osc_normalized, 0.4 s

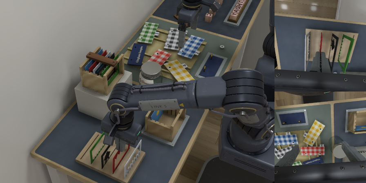R 377 5 254, 0 0 -100, 0 100 0, 110. L 407 459 112, 6 0 -100, 100 1 6, 1. Base. Camera 54 1018 1027, 33 -62 -71, -89 -46 0

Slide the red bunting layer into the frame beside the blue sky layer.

[0.000, 0.000, 0.000, 0.000, 0.000, 0.000, -1.00, -0.015, -0.077, 0.474, -0.034, 0.032, -0.014, 1.00, 0.000, 0.000, 0.000]
